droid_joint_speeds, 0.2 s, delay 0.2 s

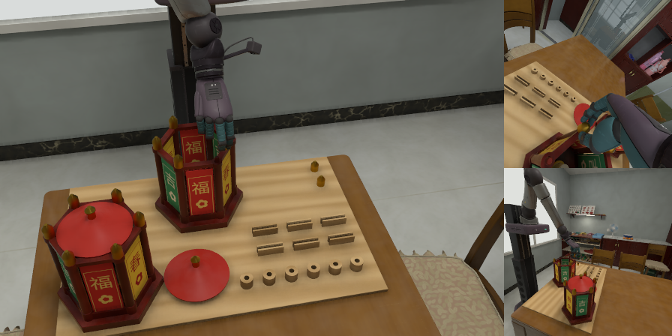R joints 32 58 33 117 28 -31 -51, 518 1 1043, 0 0 -100, 100 0 0, 15, tips 15 31 124, 24 60 126, 7 61 125, -10 40 61, -22 40 56. Torso joints 956. Base. Camera 1427 -115 1756, -74 15 -65, 19 98 0

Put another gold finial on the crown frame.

[0.01, 0.04, 0.00, -0.01, -0.03, -0.02, 0.00, 1.00, 0.000, 0.000, 0.000, 0.000, 0.000, 0.000, 0.000, 0.000, 0.000, 0.000, 0.000, 0.000, 0.000, 0.000, 0.000, 0.005, 0.000, 0.000, 0.00]
